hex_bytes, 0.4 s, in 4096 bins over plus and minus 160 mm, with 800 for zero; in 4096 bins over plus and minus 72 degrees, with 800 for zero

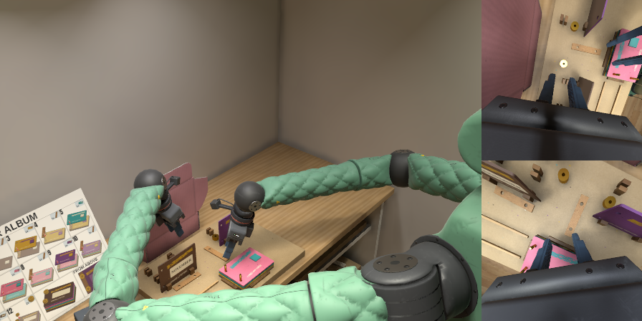R -57 1038 1244, -32 95 5, 10 -2 100, 40. L -213 975 1260, 23 94 26, 74 0 -67, 25. Camera 1942, -1 51 86, 100 2 0

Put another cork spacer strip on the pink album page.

8988A187C7798089A4A31800800800800800800C4A
